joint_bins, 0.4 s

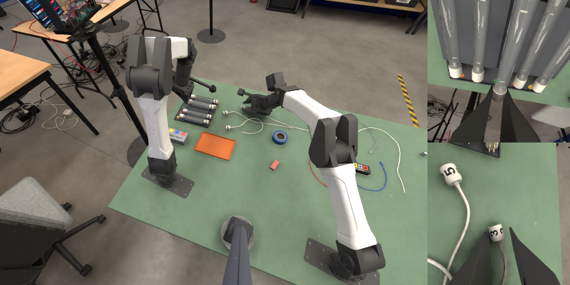R joints 39 64 46 35 76 106, 515 174 821, 29 55 -79, 81 30 51, 31. L joints -16 20 96 62 107 81, 401 411 853, -5 30 -95, -99 -14 1, 17. Camera -97 31 1433, 50 25 -83, 44 -90 0

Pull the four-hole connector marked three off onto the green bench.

127 128 126 133 128 128 107 128 128 128 128 128 128 23
